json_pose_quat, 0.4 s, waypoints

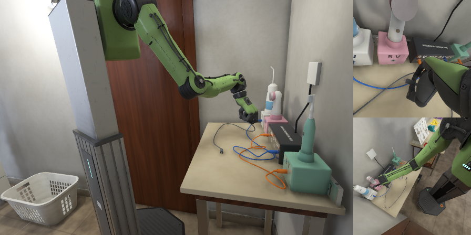R 481 -387 71, 11 25 -96, -17 -95 -27, 1, tips 18 35 106, 18 58 107, 7 45 63, -10 43 55. Base. Camera -355 -752 373, 67 69 -27, 70 -71 -9
{"arm": {"position": [0.481, -0.387, 0.071], "rotation": [0.132, -0.986, 0.092, -0.045], "gripper": 0.001, "thumb": [0.018, 0.035, 0.106], "index": [0.018, 0.058, 0.107], "middle": [0.007, 0.045, 0.063], "ring": [-0.010, 0.043, 0.055]}, "base": [0.000, 0.000, 0.000]}

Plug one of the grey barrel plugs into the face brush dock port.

{"arm": {"position": [0.510, -0.388, 0.060], "rotation": [0.160, -0.887, 0.336, -0.274], "gripper": 0.000, "thumb": [0.019, 0.040, 0.103], "index": [0.019, 0.054, 0.105]}}
